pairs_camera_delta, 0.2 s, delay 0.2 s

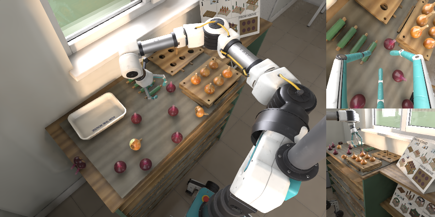R -32 -103 1120, 33 21 92, 76 51 -39, 67, tips 0 -40 200, 35 20 199, -35 20 199. Base. Camera 969, -1 -56 -83

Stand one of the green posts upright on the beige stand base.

position x=-31 y=+18 z=+28 rotation rx=+2.8 ry=+2.4 rz=+3.5 grip=+1 thumb thumb_x=+0 thumb_y=+0 thumb_z=+0 index index_x=+1 index_y=+0 index_z=+0 middle middle_x=-1 middle_y=+0 middle_z=+0 | base forward=+0 left=+0 turn_left=+0.0
